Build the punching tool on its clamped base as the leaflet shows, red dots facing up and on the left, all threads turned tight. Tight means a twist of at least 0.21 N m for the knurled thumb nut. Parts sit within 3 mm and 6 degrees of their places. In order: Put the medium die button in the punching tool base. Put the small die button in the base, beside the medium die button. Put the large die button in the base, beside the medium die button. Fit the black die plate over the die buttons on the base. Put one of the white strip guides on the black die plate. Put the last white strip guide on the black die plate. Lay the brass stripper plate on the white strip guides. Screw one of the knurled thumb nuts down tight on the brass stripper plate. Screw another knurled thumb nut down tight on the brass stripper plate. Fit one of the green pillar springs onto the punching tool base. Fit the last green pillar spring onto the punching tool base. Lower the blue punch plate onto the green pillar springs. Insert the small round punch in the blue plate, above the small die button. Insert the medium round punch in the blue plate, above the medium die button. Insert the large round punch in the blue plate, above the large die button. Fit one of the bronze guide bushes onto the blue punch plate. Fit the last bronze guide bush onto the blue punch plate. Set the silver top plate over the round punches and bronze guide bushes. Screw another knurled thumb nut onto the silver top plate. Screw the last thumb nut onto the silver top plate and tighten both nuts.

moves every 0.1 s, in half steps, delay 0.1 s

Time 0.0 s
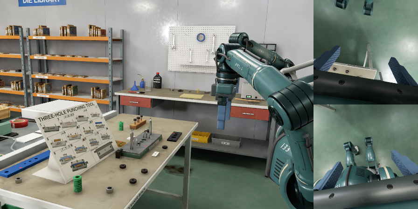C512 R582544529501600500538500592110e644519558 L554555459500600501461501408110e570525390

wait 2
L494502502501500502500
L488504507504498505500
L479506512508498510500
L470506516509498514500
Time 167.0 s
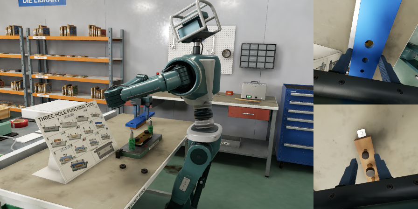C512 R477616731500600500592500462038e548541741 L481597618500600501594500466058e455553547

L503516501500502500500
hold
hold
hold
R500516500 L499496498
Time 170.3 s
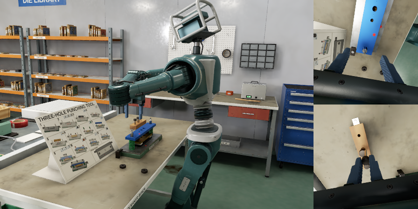C512 R477599718500600500592500462016e548537742 L470587591500600501593500464068e463544519

R503480368 L455446387
R501484369498498501500 L454448391
R501486367 L461454404
R503488366 L469464424
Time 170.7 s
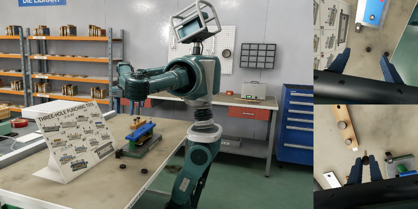C512 R478595691500600500593500463016e538536739 L461576567500600502593501464068e481534497

R503486366 L480478452
R503486368 L490492480
R501486367
R501486369500498500500e414496421
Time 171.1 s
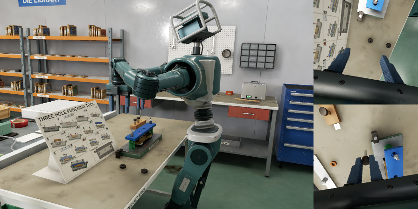C512 R479592663500600500593500463016e520537728 L458572559500600501593501464068e490531492

R503486368e416492410 L500500500
R503486366 Le500498500
R503492368
R501496369
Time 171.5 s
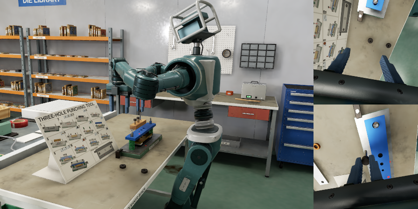C512 R479589635500600501593500464016e502535709 L458571559500600501593501464068e490531492

R504512381498498501500
R502524405
R500534438
R499536470
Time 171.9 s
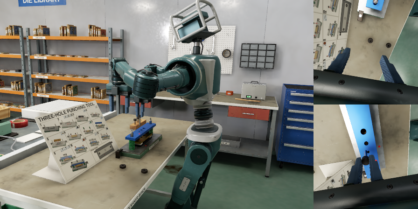C512 R480593612500600500593500464016e493537688 L458572559500600501593500464068e490531492

R499528492
hold
hold
hold
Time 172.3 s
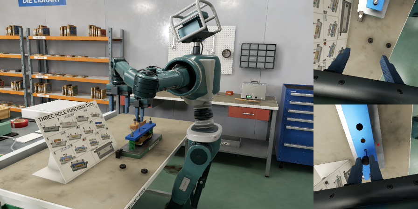C512 R480597610500600500593500464016e492540684 L458572559500600501593501464068e490531492

R498500501499500498500
hold
R500504500
R500508500
R501512502
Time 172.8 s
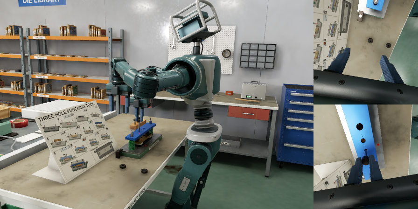C512 R479597610501600499593499464016e492540684 L458572559500600501593501464068e490531492

R501512502
hold
R500502500
hold
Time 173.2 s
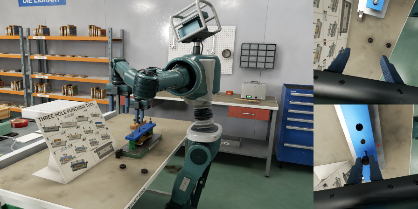C512 R480600610501600499593499464016e492541684 L458572559500600501593501464068e490531492

hold
R500516500
R500534500
R500544500
R500542500
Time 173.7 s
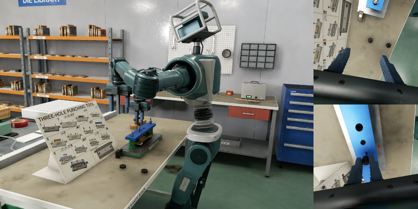C512 R480603610501600499593499464016e493543684 L458572559500600501593501464068e490531492

R500536500
R500528500
R500514500
hold
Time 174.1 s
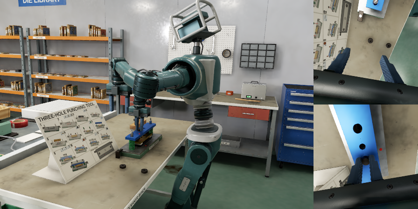C512 R479611610501600499593499464016e493547683 L458572559500600501593501464068e490531492

hold
R500504500500500500526
hold
hold
hold
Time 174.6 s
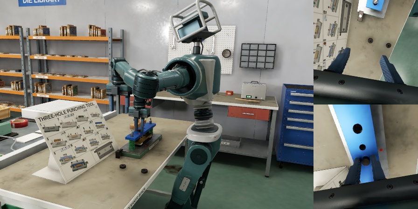C512 R479611610501600499593499464028e493547683 L458572559500600501593501464068e490531492

hold
hold
R500488504
R500468511
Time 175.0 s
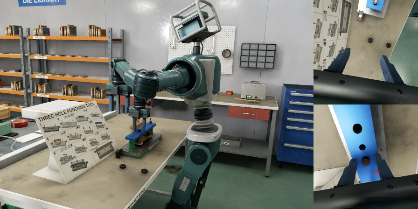C512 R479611610501600499593499464042e493547683 L458572559500600501593501464068e490531492

R495458532
R491460566
R486472599
R485486619
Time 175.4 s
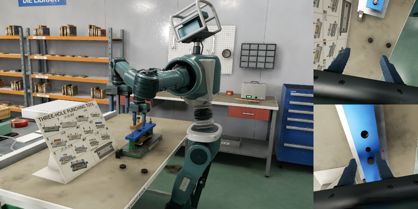C512 R479604617500600499593499464042e494543690 L458572559500600501593501464068e490531492

R485498630500502500500
R484506632
R482510633
R482510633
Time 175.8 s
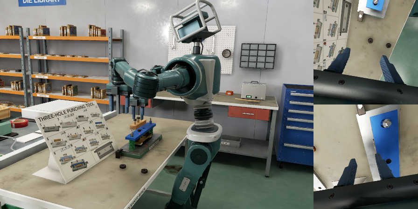C512 R475603643500600499593500463042e505540712 L458572559500600501593501464068e490531492

R484510632502502499500
R484510632
R485510634
R482512633500502500500
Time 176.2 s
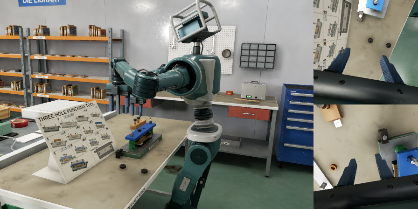C512 R472605671500600499593500463042e520539727 L458572559500600501593501464068e490531492

R484518626
R485528619
R488536592
R492544559
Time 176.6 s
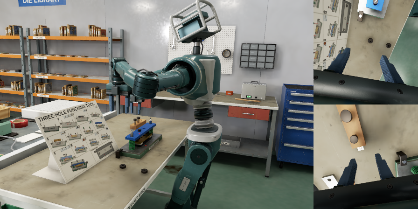C512 R468609697500600499592499462042e531539735 L458572559500600501593501464068e490531492

R498538529
R499520509
hold
hold
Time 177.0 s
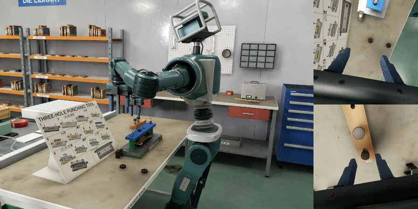C512 R467616706500600499592499462042e533542736 L458572559500600501593501464068e490531492

R500498500
hold
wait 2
R500498500
hold
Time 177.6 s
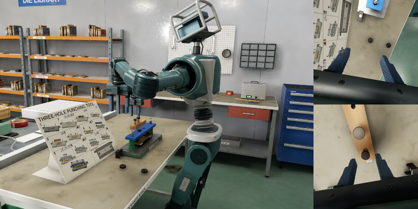C512 R467616706500600499592500462042e533542736 L458572559500600501593501464068e490531492

hold
hold
R500518500
R500534500
R502536499
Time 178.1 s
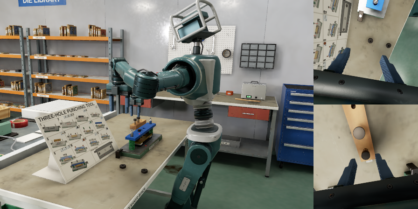C512 R467617706500600499592500462042e533542736 L458572559500600501593501464068e490531492

R500526500
R500514500
hold
hold
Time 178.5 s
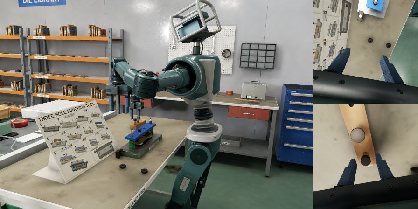C512 R467622706500600499592500462042e532545735 L458572559500600501593501464068e490531492

hold
hold
hold
R500502500
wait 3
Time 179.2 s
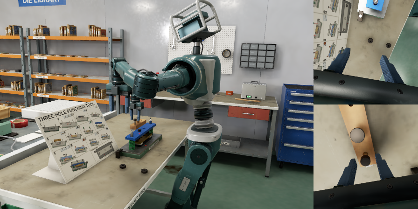C512 R467623706500600499592500462042e532545735 L458572559500600501593501464068e490531492

R499500498500500500460
R499500498500500500460
R500500500500500500462
hold
hold
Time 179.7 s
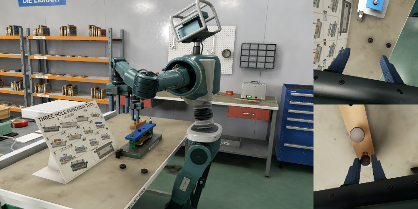C512 R467623705500600499592500462021e532545735 L458572559500600501593501464068e490531492

hold
R500494500
R500482500
R500458500
